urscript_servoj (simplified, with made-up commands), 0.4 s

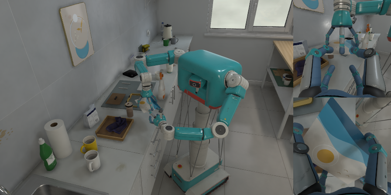R joints 81 41 -69 99 88 -92 -8, 452 -122 1018, 1 -1 -100, 16 99 -1, 126, tips 0 -97 106, 73 0 122, 0 99 106, -66 0 123. L joints 43 25 -38 73 -46 64 -132, 472 1 1020, -18 -98 1, -70 13 70, 60, tips 0 37 123, 37 0 123, 0 -37 123, -37 0 123. Torso joints 498. Base. Camera 1083 966 1852, -43 -74 -53, -85 53 -5
right: servoj([1.4134, 0.7232, -1.2026, 1.7250, 1.5348, -1.6058, -0.1332])
right: rq_move(0)
right: set_thumb([0.000, -0.097, 0.106])
right: set_index([0.073, 0.000, 0.122])
right: set_middle([0.000, 0.099, 0.106])
right: set_ring([-0.066, 0.000, 0.123])
left: servoj([0.7506, 0.4303, -0.6636, 1.2665, -0.8109, 1.1150, -2.3002])
left: rq_move(134)
left: set_thumb([0.000, 0.037, 0.123])
left: set_index([0.037, 0.000, 0.123])
left: set_middle([0.000, -0.037, 0.123])
left: set_ring([-0.037, 0.000, 0.123])
set_torso([0.498])
set_base([0.000, 0.000, 0.0000])

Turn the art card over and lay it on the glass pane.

right: servoj([1.4121, 0.7249, -1.2018, 1.7268, 1.5349, -1.6047, -0.1333])
right: set_thumb([0.000, -0.098, 0.105])
right: set_index([0.058, 0.000, 0.126])
right: set_middle([0.000, 0.098, 0.106])
right: set_ring([-0.050, 0.000, 0.126])
left: servoj([0.7499, 0.4322, -0.6634, 1.2700, -0.8109, 1.1142, -2.2979])
left: set_thumb([0.000, 0.037, 0.124])
left: set_index([0.037, 0.000, 0.124])
left: set_middle([0.000, -0.037, 0.124])
left: set_ring([-0.037, 0.000, 0.124])
set_base([0.000, 0.000, -0.0001])
